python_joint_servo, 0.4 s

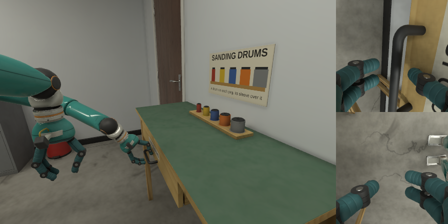R joints 105 53 -89 104 -84 75 71, 463 -108 899, -1 0 -100, -100 -1 1, 32, tips 0 -25 145, 12 24 146, -12 24 146. L joints 81 26 -77 49 -136 44 60, 726 117 743, 62 0 -79, 79 1 62, 36, tips 0 29 147, 12 -24 147, -12 -24 147. Torso joints 453. Base. Camera 618 -555 1160, 31 91 -28, 94 -34 -5
right.servo_j([1.836, 0.925, -1.559, 1.807, -1.471, 1.314, 1.238])
right.gripper.move(0.032)
right.move_thumb(0.000, -0.025, 0.145)
right.move_index(0.012, 0.024, 0.146)
right.move_middle(-0.012, 0.024, 0.146)
left.servo_j([1.407, 0.458, -1.340, 0.849, -2.371, 0.774, 1.051])
left.gripper.move(0.036)
left.move_thumb(0.000, 0.029, 0.147)
left.move_index(0.012, -0.024, 0.147)
left.move_middle(-0.012, -0.024, 0.147)
torso.move(0.453)
base.move(0.000, 0.000, 0.000)

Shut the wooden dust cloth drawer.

right.move_thumb(0.000, -0.026, 0.145)
left.servo_j([1.416, 0.578, -1.331, 1.109, -2.406, 0.906, 1.148])
left.gripper.move(0.032)
left.move_thumb(0.000, 0.026, 0.146)
